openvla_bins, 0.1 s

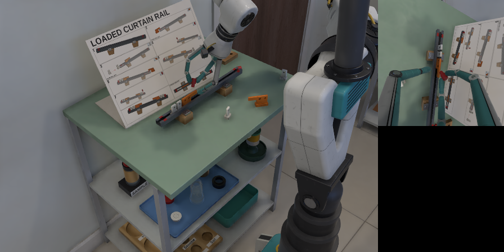R 23 -140 1283, -38 57 72, -35 -82 46, 33, tips 0 -38 200, 14 11 201, -10 8 200. Camera 864, -4 -75 -66

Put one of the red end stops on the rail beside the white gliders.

118 136 123 144 111 114 26 128 128 128 128 128 128 128 128 128
